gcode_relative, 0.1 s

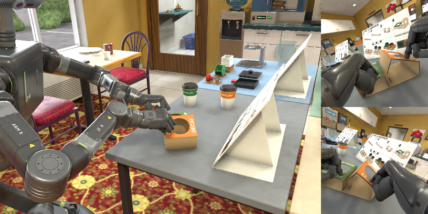R 582 -75 84, 44 39 -81, 89 -6 45, 0, tips 21 44 81, 17 48 125, 6 43 75, -10 40 66, -22 39 60. L 583 46 66, 47 -33 -82, -87 -3 -49, 0, tips 21 -44 80, 17 -49 125, 6 -43 75, -10 -40 66, -23 -39 60. Base. Camera 505 -986 566, 5 92 -40, 100 -7 -4

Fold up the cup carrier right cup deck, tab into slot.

T1 G91 G1 X0.0 Y0.0 Z-2.0
